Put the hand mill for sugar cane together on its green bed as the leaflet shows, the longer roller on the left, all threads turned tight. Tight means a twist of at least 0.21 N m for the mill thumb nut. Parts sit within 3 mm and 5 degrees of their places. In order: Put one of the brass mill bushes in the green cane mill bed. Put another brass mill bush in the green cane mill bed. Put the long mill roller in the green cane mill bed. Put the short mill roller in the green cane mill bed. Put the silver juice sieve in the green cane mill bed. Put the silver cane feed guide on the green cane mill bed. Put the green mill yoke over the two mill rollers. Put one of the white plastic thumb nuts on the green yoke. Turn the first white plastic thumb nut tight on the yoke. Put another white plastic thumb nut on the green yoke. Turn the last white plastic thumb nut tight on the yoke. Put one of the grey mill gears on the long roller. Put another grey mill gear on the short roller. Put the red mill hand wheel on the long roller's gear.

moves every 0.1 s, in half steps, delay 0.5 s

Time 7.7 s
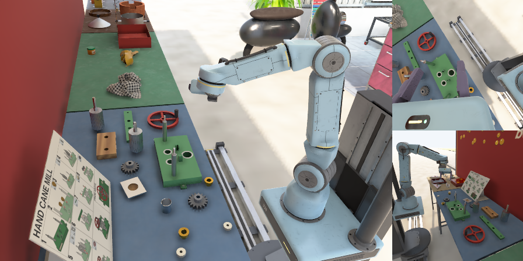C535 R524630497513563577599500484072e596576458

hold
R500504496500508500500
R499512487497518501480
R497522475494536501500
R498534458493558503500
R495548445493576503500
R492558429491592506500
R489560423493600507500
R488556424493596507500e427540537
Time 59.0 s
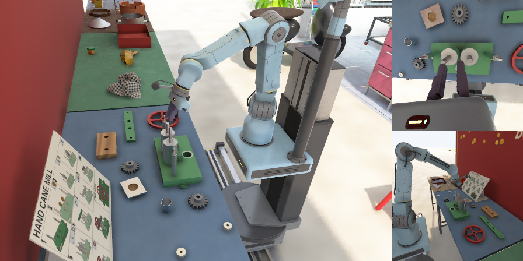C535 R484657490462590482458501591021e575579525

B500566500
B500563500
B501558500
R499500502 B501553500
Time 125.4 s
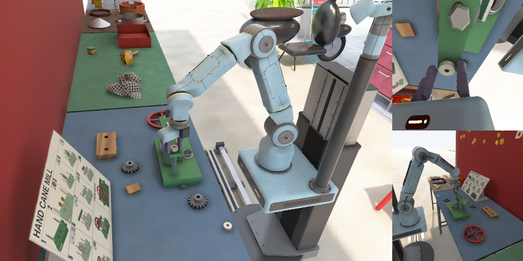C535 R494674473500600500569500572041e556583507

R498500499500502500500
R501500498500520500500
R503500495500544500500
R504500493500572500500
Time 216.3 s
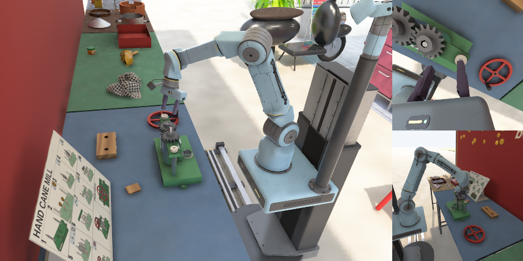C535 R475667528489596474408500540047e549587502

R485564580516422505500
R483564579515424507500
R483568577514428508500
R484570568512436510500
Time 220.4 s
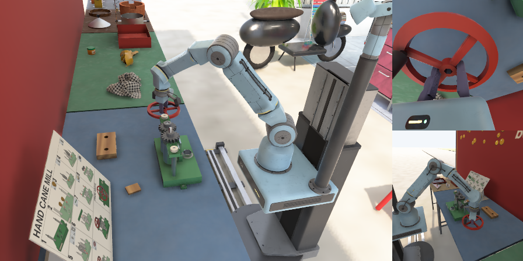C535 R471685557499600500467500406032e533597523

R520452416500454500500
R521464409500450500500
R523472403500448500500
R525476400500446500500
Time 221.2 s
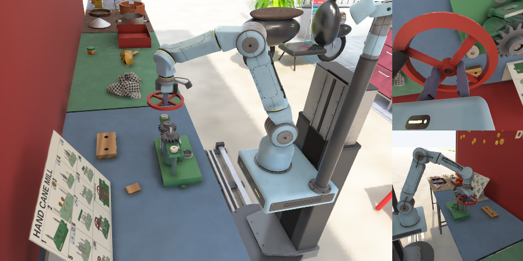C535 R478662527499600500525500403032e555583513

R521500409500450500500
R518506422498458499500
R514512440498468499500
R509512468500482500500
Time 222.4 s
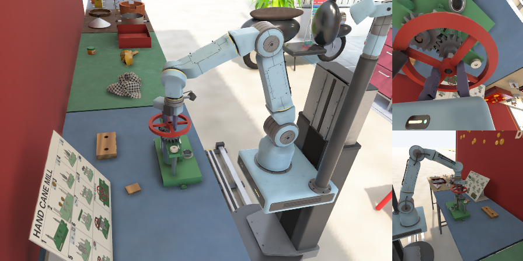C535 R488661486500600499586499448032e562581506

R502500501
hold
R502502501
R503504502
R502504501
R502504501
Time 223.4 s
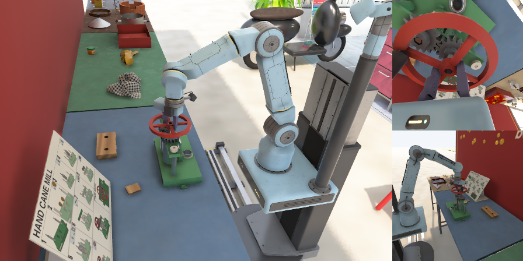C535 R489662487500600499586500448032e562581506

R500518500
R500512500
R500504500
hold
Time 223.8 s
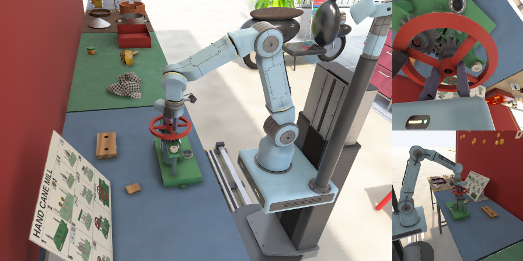C535 R489665487500600499586499448032e562581505

hold
R500504500500500500510
hold
hold
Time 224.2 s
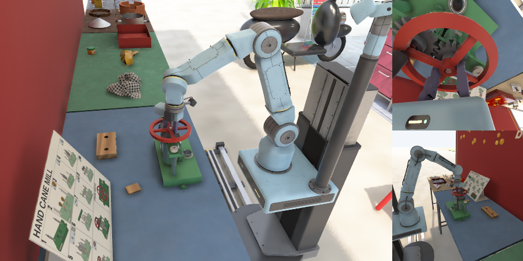C535 R489667487500600500586500448032e561581505

hold
R501500498
R504498498
hold
hold
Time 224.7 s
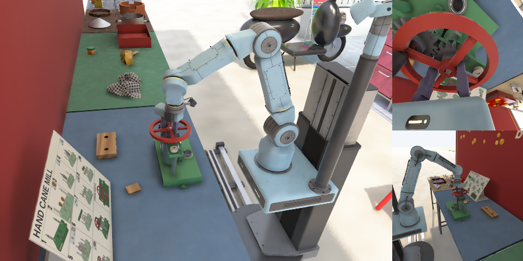C535 R489668487500600500586500448042e560581505

hold
R501492498
R501484498
R504470500
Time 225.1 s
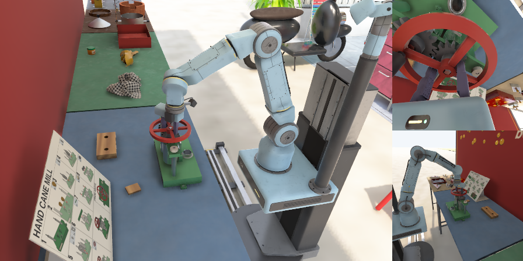C535 R489668486500600500586500448042e561581505

R511460505501500498518
R525452509505500496500
R539450510508500495500
R554450515511500493500
R564454519514500490500
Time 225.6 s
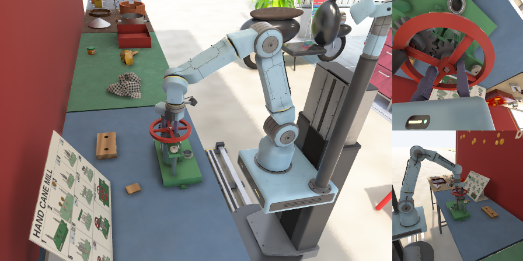C535 R490664486500600499586500448042e563580505

R562460518514500490500
R554466515513500491500
R540476511509500494500
R524484508505500496500
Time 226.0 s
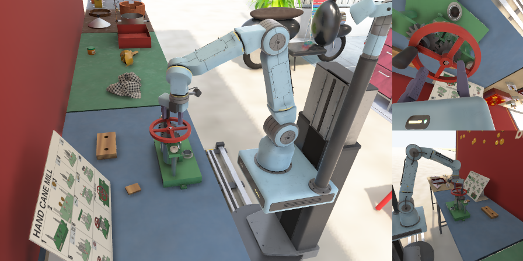C535 R498654489503600505586500448060e571578507

R511492505
hold
hold
hold
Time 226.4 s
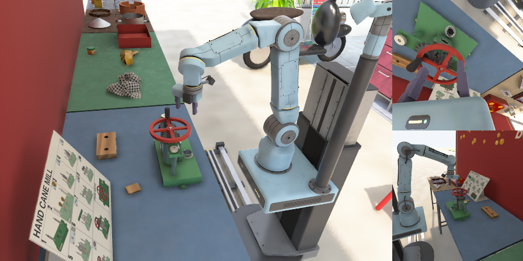C535 R509646492509599513585500448060e580576509

hold
hold
hold
hold
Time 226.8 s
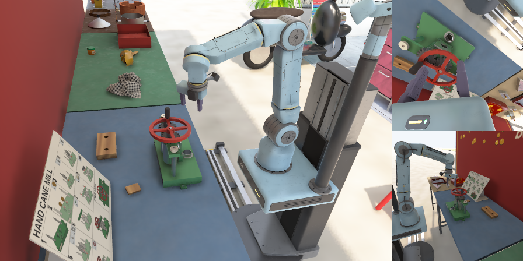C535 R510645492510599514585499448060e581575510

hold
hold
hold
hold
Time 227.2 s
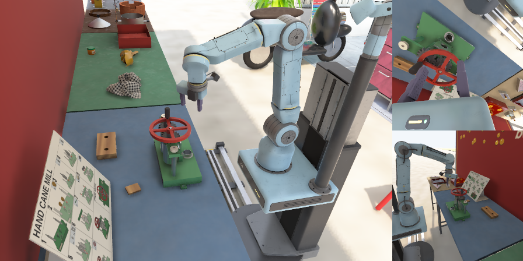C535 R510645492510599514585499448060e581575510

hold
hold
hold
hold
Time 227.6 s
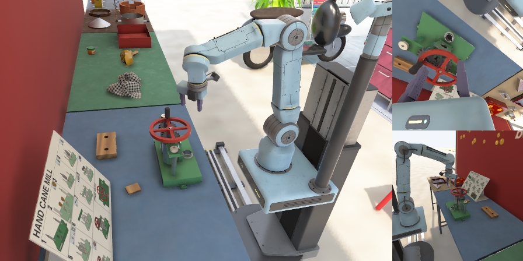C535 R510645492510599514585499448060e581575510

done
